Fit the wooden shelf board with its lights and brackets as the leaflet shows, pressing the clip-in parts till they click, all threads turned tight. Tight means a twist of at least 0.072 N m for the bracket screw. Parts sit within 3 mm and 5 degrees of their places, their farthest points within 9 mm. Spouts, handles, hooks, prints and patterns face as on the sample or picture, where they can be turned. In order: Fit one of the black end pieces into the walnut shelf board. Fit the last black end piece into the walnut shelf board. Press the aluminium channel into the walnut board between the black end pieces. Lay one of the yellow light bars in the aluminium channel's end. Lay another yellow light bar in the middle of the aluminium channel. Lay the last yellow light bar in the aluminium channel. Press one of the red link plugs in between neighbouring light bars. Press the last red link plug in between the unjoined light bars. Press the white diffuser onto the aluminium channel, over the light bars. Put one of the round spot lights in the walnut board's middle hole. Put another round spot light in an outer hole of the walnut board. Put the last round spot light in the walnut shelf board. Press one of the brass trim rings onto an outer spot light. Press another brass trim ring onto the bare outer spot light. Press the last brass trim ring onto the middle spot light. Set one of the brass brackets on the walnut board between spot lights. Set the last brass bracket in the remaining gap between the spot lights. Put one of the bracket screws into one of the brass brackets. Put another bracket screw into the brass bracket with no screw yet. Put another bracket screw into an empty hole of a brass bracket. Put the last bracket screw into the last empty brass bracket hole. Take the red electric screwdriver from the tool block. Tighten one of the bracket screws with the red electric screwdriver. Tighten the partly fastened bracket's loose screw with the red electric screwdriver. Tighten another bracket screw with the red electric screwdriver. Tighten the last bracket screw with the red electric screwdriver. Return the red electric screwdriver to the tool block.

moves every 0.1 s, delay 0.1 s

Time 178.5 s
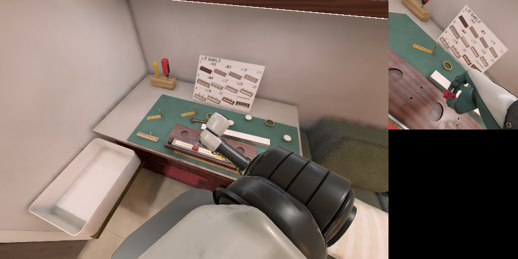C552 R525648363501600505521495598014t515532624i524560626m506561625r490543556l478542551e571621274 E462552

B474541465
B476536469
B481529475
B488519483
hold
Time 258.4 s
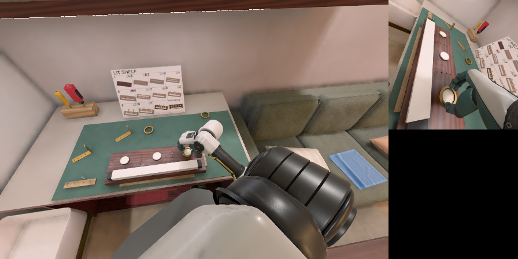C552 R491657339500600500407500537036t515522624i524572625m506572625r490540566l479539559e565626273 E462552

R500505499499500499500t500500501r500501500
R500508498t500501500
R500510498498500499500
R501514497i500500501
R502518496497500498500m500501501
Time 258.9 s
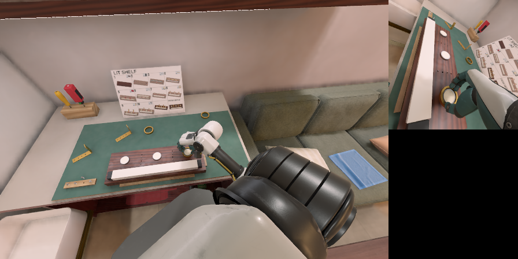C552 R491659339500600500407500537035t515521624i523572625m506571624r490541566l479539559e564626273 E462552

R502518496i501502501
Rt501506499i501501500m500500501r500500499l500500499
R503518496497500496500t502511498i501499500m500498500r500500497l500500497
hold
Rt502513498i500498501m500497500r500500497l501500497
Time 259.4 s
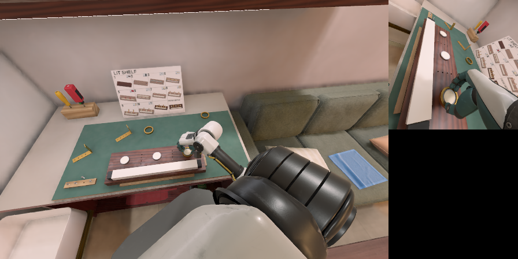C552 R491659340499600500407499537035t514520624i523570624m506570624r490540564l479539557e563626274 E462552

R503514497r500500497l501500498
R502508498498500498500l500500498
R502502499500500498500t502512498m500498500
R501496500t502506499i501501501m500501501r500500502l500500501
R501490504501501498500t501491500i501511501m500513501
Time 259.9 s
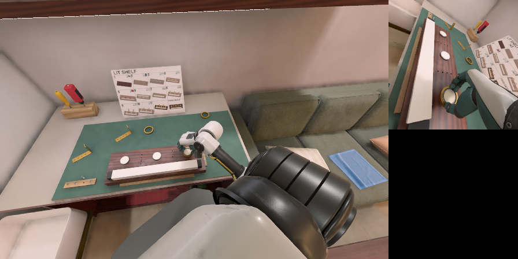C552 R491659339499600500407499537033t514522624i523572625m506569624r491540561l479539555e565626273 E462552

R502484513501503499500t500482500i500517500m500519501l500500502
R508484526500507500500r499500502l500500502
R514489541500511500500m500508500
R518495551500514500500i500502500r500500502l500500502
R518498556500515500500r500500502l500500502
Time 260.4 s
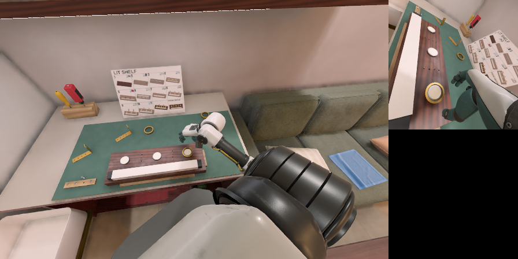C552 R496654351500600500411500546068t515505624i523588625m506588625r490540564l479539558e571621282 E462552

R518499556500515499500
R518498555500515499500
R519498555501515500500
R519498555501515500500
R519499555501515500500
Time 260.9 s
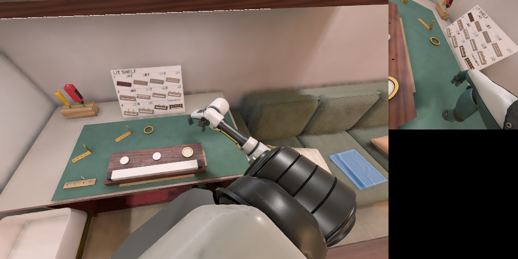C552 R505654377500600500426500567069t514505624i523589625m506589625r490540566l478539559e571615297 E462552

R519499555501515499500
R519499555501514499500
R518499555501514500500
R517504550501514500500
R515511543501512500500
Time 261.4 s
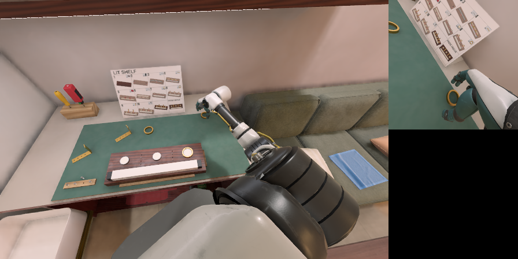C552 R514654404499600500444500583069t514505624i523589625m506589625r490540566l478539559e561612310 E462552

R510516530500508499500
R504517515501504499500
R501513503
R500507498
hold
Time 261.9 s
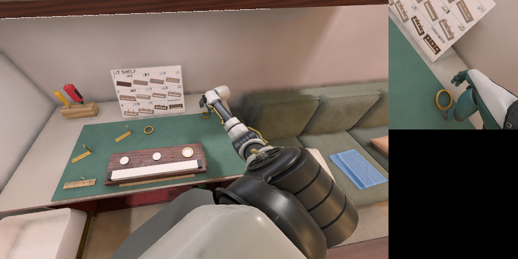C552 R518661415500600500453500588069t514505624i523589625m506589625r490540566l478539559e550611316 E462552

R499499498500500500500
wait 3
R500497498
hold
hold
R500498498
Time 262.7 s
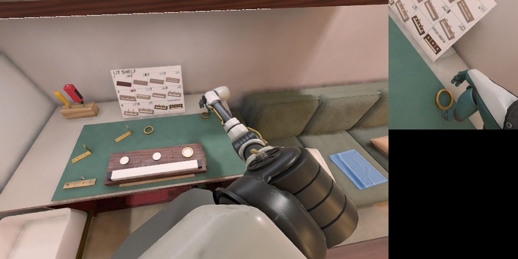C552 R518661415500600500453500588069t514505624i523589625m506589625r490540566l478539559e550611316 E462552

hold
hold
R500505499
R501513498
R501518498
R500518498t501507500i500495500m500495500
